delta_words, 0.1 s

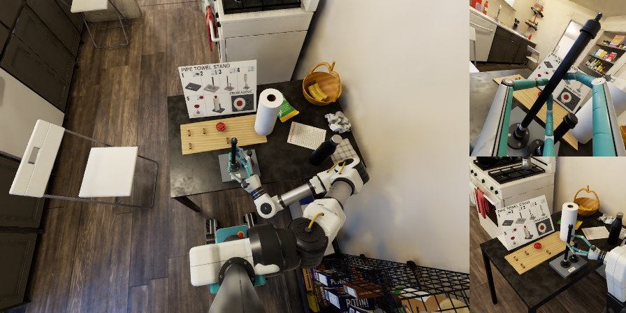R -18 857 359, -52 0 85, 85 0 52, 39, tips 0 -4 195, 28 23 200, -29 23 200. Camera 1075, 0 93 37, 100 0 0

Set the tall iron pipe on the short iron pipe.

R down 1 close 15t500512495i500491500m501491499
